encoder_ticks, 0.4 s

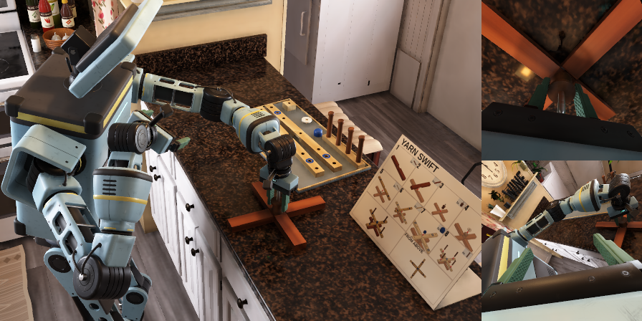R joints 73 50 -16 138 -69 71 34, 281 -115 410, 18 90 -40, 86 -35 -38, 110. L joints 88 8 -82 57 -104 90 -73, 565 57 53, 1 1 -100, -85 53 0, 43. Torso joints 509. Base. Camera 635 -1348 1209, -11 81 -58, 99 14 1
2883,2618,1861,3616,1264,2857,2434,110,3050,2135,1121,2699,865,3070,1216,43,509,0,0,2048

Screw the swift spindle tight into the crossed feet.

2886,2616,1859,3614,1263,2858,2434,110,3057,2130,1100,2682,885,3065,911,33,509,0,0,2048
